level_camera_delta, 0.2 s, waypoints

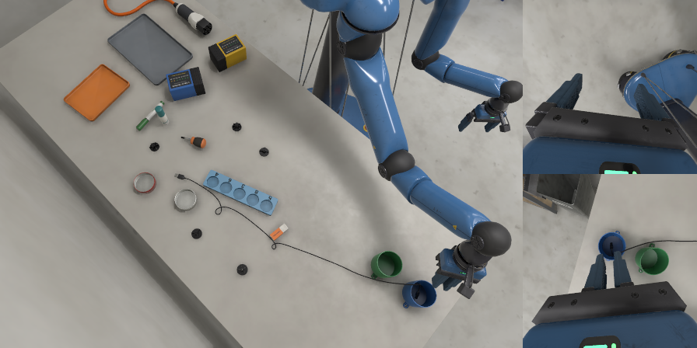R 474 975 51, -9 93 -36, -97 0 26, 18. L 843 1254 653, 0 100 -9, -100 0 2, 94. Base. Camera 1934, 0 94 34, 100 0 0

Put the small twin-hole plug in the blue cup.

R501495504498500501500 L500500500 B500500500
